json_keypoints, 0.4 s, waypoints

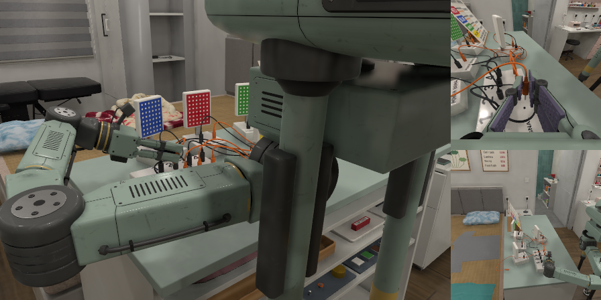R 574 26 964, -28 -90 -34, -96 29 2, 11. Base. Camera -124 407 1272, 74 -57 -36, -61 -79 1
{"arm": {"points": [607.2, 133.5, 1005.3, 588.8, 21.3, 963.8, 559.4, 30.1, 964.5]}, "base": [0.0, 0.0, 0.000]}

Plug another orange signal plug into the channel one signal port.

{"arm": {"points": [607.3, 135.2, 982.6, 584.5, 24.9, 940.2, 565.3, 30.5, 940.6]}, "base": [0.0, 0.1, 0.000]}
